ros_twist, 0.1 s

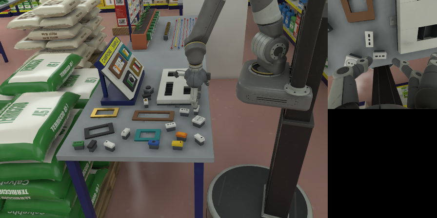R 349 87 74, 0 -10 -99, 6 -99 10, 53, tips 0 -39 175, 30 124 157, 0 37 178, -30 124 157. Base. Camera 57 1186 773, 33 -77 -55, -94 -35 -7

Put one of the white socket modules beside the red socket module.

twist: {linear: {x: 0.009, y: 0.020, z: -0.082}, angular: {x: -0.01, y: 0.00, z: 0.17}}
gripper: {position: 0.054}
thumb: {thumb_x: 0.000, thumb_y: 0.000, thumb_z: 0.000}
index: {index_x: 0.000, index_y: 0.000, index_z: 0.000}
middle: {middle_x: 0.000, middle_y: 0.000, middle_z: 0.000}
ring: {ring_x: 0.000, ring_y: 0.000, ring_z: 0.000}
cmd_vel: {linear: {x: 0.000, y: 0.000}, angular: {z: 0.00}}
